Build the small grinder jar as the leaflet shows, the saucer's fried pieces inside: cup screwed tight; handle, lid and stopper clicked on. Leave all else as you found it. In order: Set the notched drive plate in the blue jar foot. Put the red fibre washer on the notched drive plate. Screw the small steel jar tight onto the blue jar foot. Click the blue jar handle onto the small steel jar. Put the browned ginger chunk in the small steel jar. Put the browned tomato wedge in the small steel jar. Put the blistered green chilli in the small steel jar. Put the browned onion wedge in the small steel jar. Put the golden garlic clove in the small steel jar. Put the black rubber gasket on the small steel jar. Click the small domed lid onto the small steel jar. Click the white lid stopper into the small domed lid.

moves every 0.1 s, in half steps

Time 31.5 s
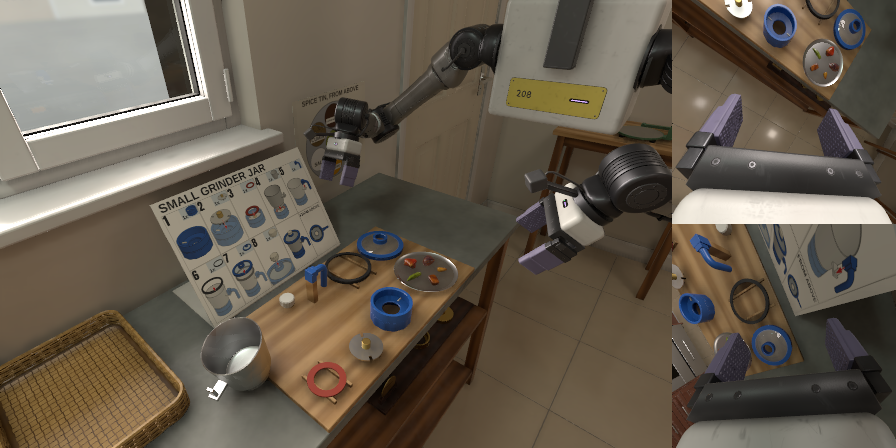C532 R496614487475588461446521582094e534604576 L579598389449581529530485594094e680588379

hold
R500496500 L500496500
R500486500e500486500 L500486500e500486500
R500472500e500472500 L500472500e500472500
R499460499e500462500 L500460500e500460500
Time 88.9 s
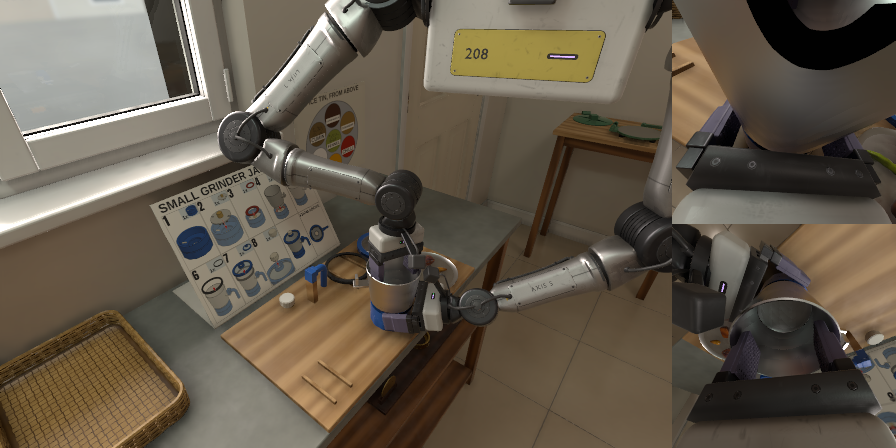C532 R526629408499600500413499451067e454567444 L525650409407522531531500595094e637597393

R500500500501396499500
R500500500501396499500e483470450
R499498499500396500500
R501498499500396500500
R501500501500400500500
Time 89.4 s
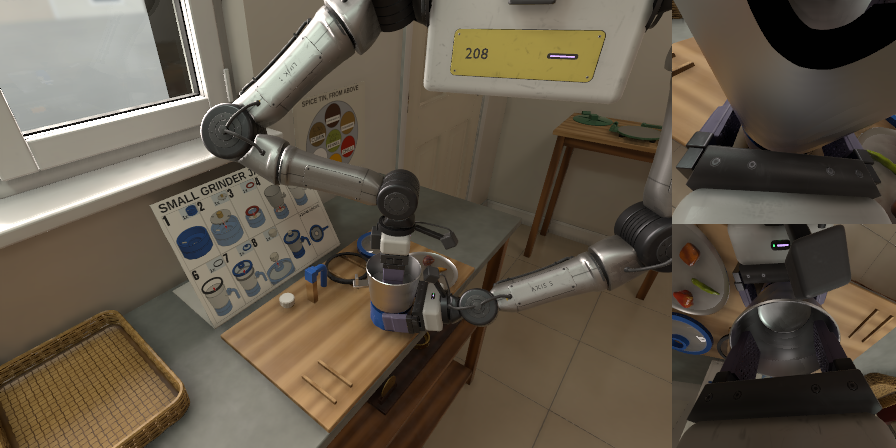C532 R526629408500600500491500400067e451560431 L525650409407522531531500595094e637597393

R499500501500418500500
R499500499501440499521e497478462
R500500500503470500500
R500500500500492500500
hold
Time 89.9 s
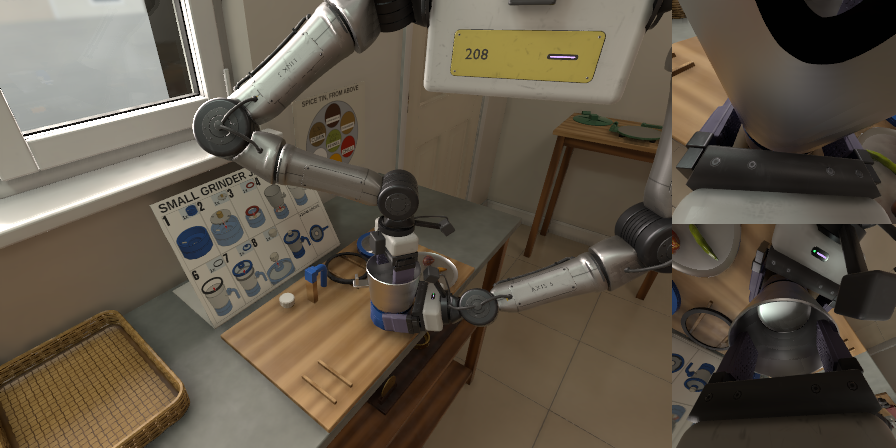C532 R526629408500600500528500404075e450556423 L525650409407522531531500595094e637597392

R500500500500502500500
hold
R500500500500502500500
hold
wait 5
R500492500
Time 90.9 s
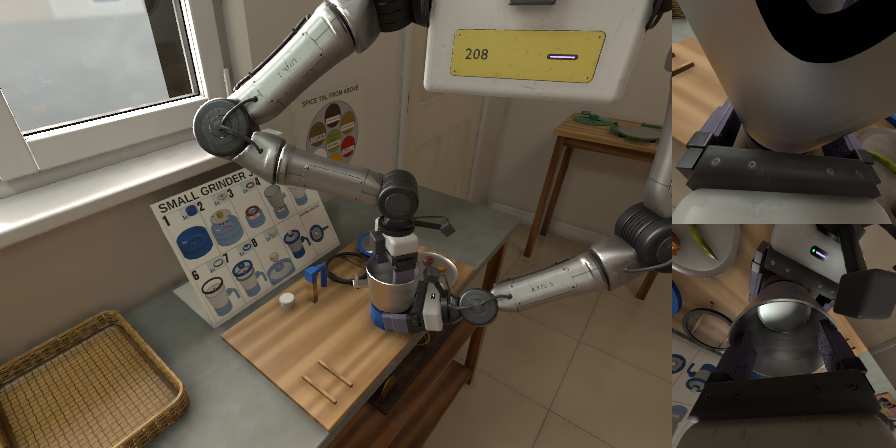C532 R526629408500600500527500404078e450556423 L525650409407522531531500595094e637597392

R500486500
R500482500
R500484500 L500500500500500500486
R500490500
R500494500500502500500
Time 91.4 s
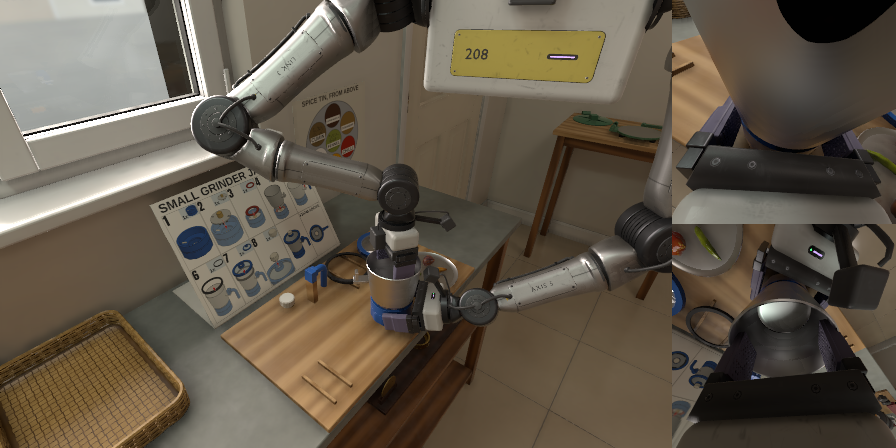C532 R526626409500600500527500404078e449555423 L525650409407522531531500595094e637597393

hold
R500498500
hold
R500498500500502500500
hold
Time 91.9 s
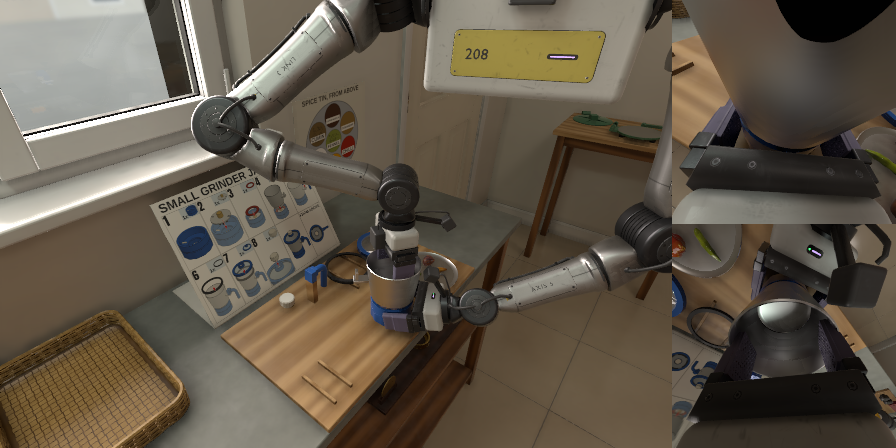C532 R526626408500600500525500403078e449555424 L525650409408522531532500595091e637597392

hold
hold
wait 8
R500498500500526500500
R500498500500554500500
R500498500500576500500 L500500500
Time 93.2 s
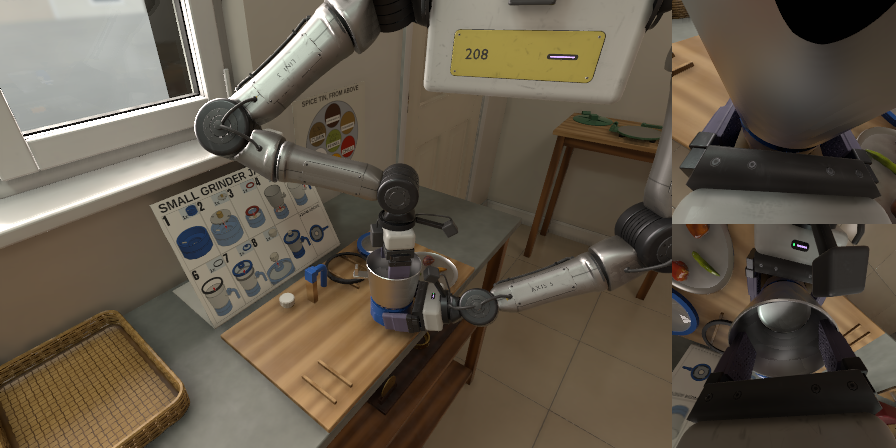C532 R526626408500600500499500400078e449557427 L525650409407522531532500595091e637597392

R500498500500592500500e506524544
R500498500500600500500
R500498500500600500500
R500498500500600500500
R500498500500600500500e513524542
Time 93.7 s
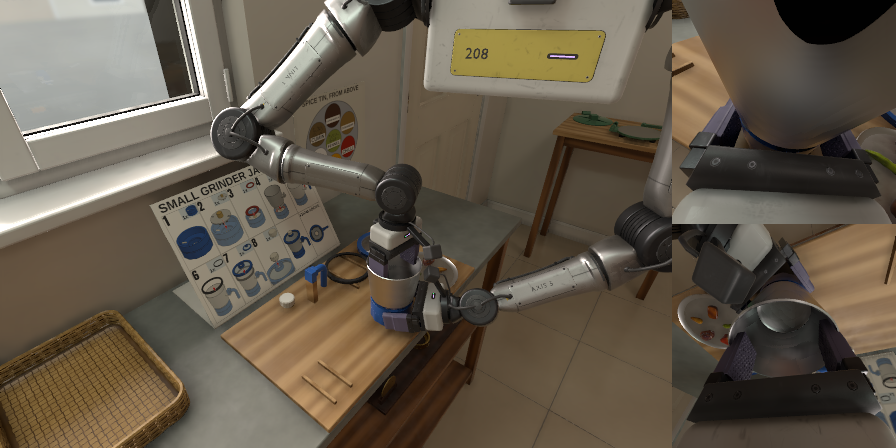C532 R526626408500600500419500442078e452564440 L525650409407522531532500595091e637597393

R500498500500600500500
R500498500500600500500
R500498500500600500500
R500498500500600500500e520522537
R500498500500600500500
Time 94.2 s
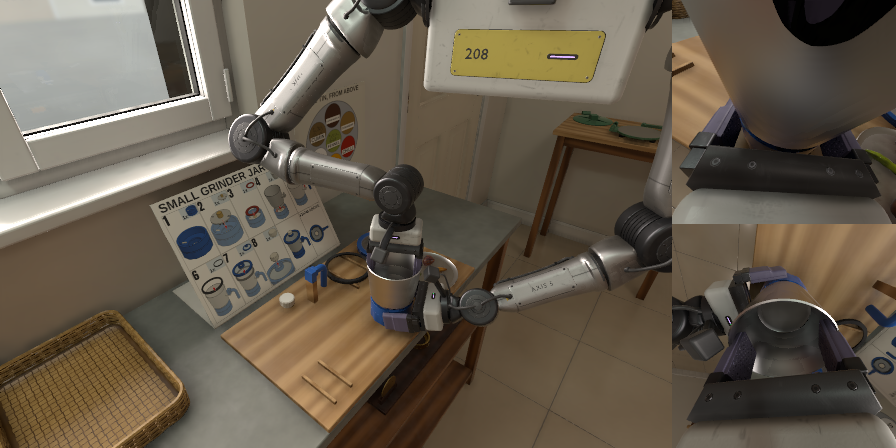C532 R526626408500600500405500532078e457571452 L525650409407522531531500595091e637597393

R500498500500600500500
R501498501500600500500
R500498500500598500500e529520537
R500498500500588500500
R500498500500574500500
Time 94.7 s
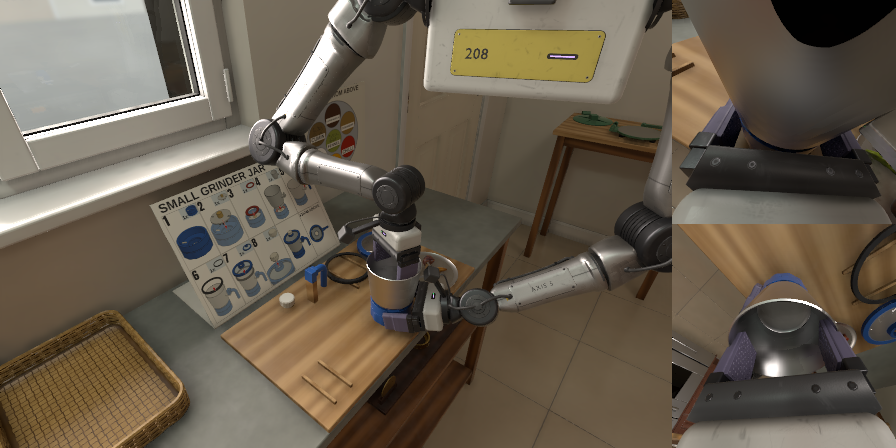C532 R526626408500600500465500594078e465576462 L525650409407522531532500595091e637597393

R500498500500554500500
R500498500500536500500
R499498499500528500500
R500498500500526500500
R501498499500518500500
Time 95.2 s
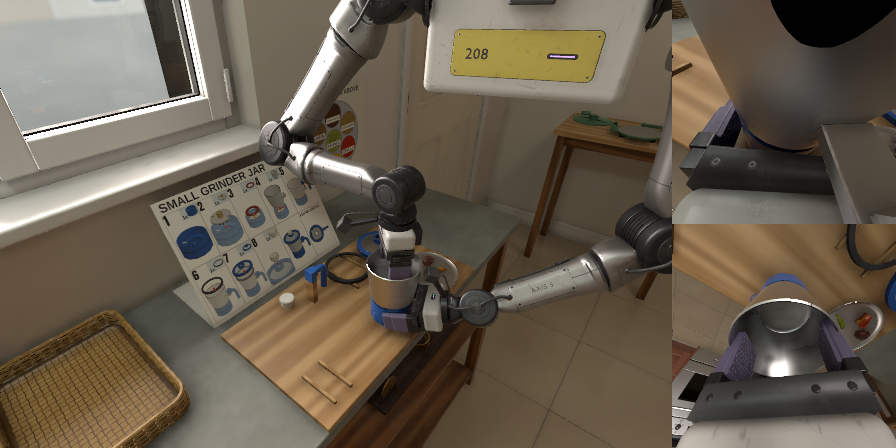C532 R526626408500600500495500600078e469579467 L525650409408522532533500594091e637597392

hold
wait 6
R500498500
hold
hold
R500498500500516500500
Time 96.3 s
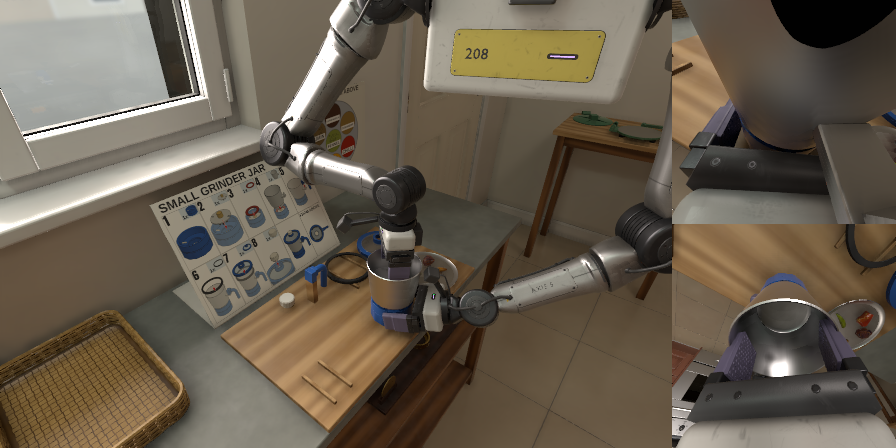C532 R526626408500600500496500600078e469579467 L525650409408522532533500594091e637597392

R500498500500526500500
R500498500500530500500
R500498500500530500500e509504508
R499498499500522500500
hold
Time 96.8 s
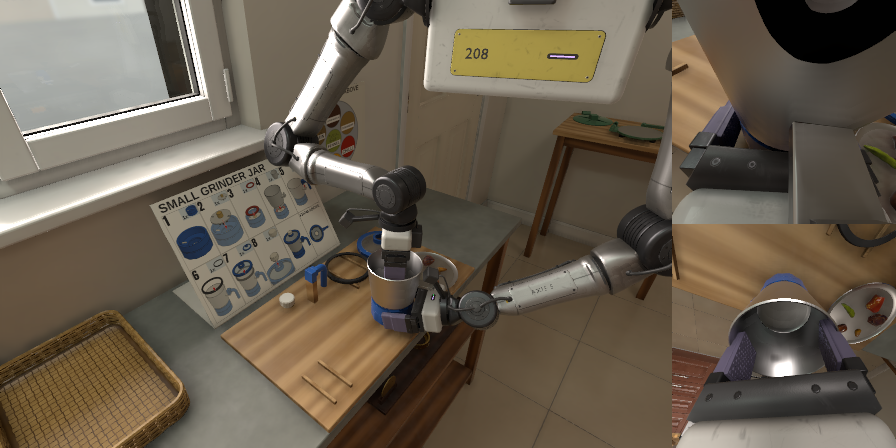C532 R526626408500600500514500599079e471580469 L525650409409522535536500593091e636597390

hold
hold
hold
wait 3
R499498499501506501500 L500500497500490500510
R499498499501502501500
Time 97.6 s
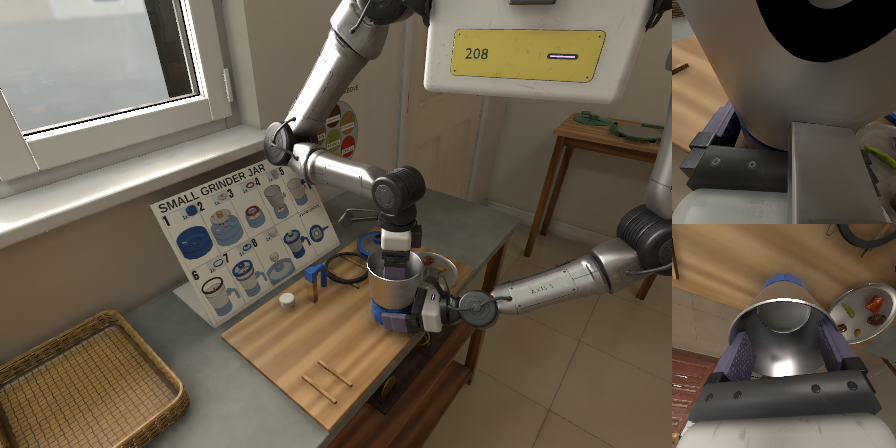C532 R526626408501600500513500599079e471580469 L525650409409522534535500594090e636597390

hold
L501498499
L517496493
L535496488
L547492483
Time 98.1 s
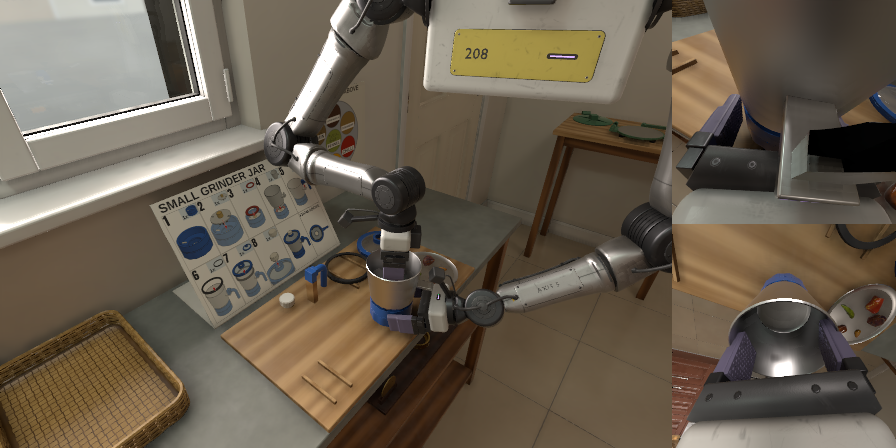C532 R526626408500600501514499599079e471580469 L528650407408522531532500595094e641597391

L549486485
L543484485
L536486487
L521490492
hold
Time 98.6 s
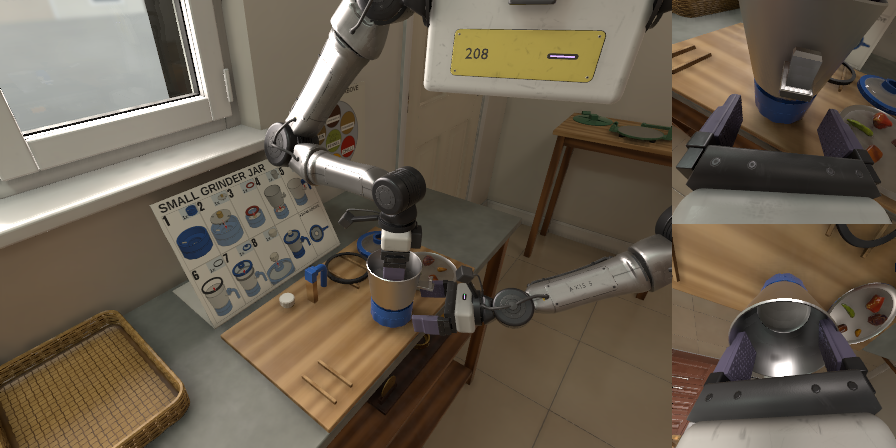C532 R526626408500600501514499599079e471580469 L539646404407523530531500595094e652594388

L499500501
hold
hold
hold
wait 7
R500502500500500500504
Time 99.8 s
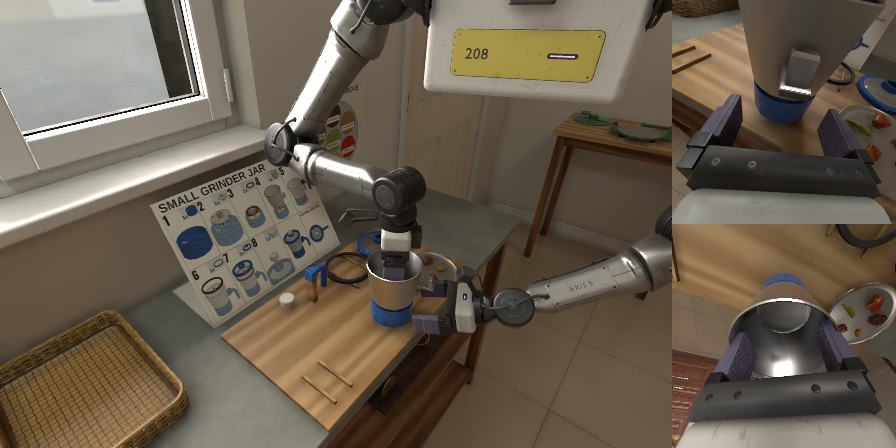C532 R526626408500600501514499599079e471580469 L539646404407522531531500595094e652594389

R500508500
R501512501
R500512500
hold
hold
